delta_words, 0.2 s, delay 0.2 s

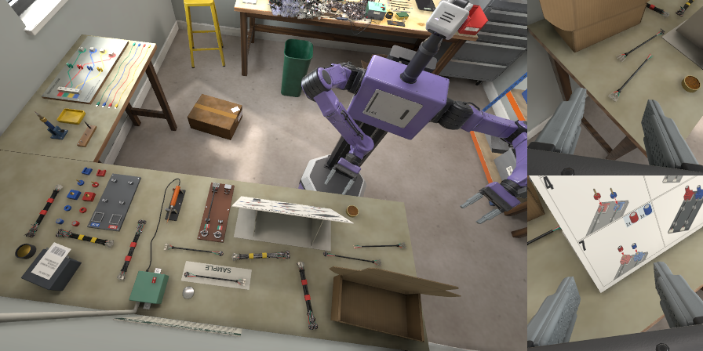R 367 943 461, -48 53 -70, -83 0 56, 76. L 803 800 300, -68 59 -43, -54 0 84, 58. Base. Camera 1057, 5 88 47, 100 -6 0

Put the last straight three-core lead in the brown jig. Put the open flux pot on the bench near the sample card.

R right 99 down 25 near 46 tipaway 1 cw 11 tipright 1 L left 89 down 73 near 30 cw 15 tipleft 1 B500500500
